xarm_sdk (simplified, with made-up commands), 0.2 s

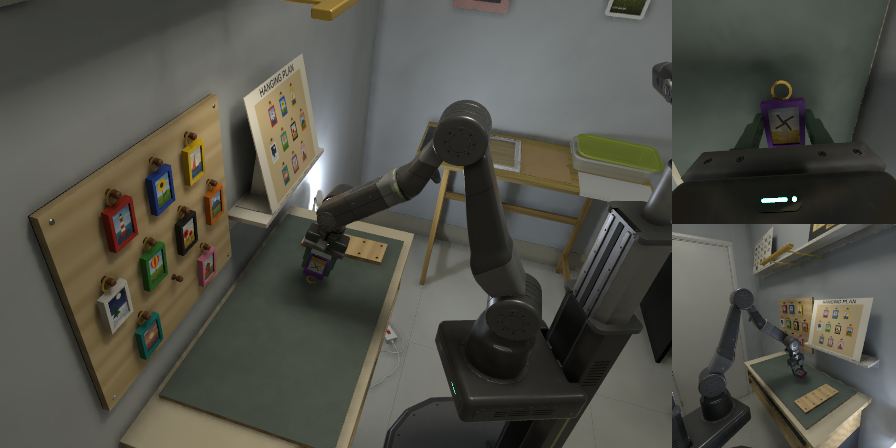R 496 -249 81, 24 -4 -97, 93 -29 24, 57. Base. Camera 574 741 953, -10 -80 -59, -100 8 6
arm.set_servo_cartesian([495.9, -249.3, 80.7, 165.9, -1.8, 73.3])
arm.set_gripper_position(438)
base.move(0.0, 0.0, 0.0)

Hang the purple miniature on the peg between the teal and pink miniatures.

arm.set_servo_cartesian([513.9, -227.4, 96.4, 158.7, -5.1, 68.7])
arm.set_gripper_position(361)
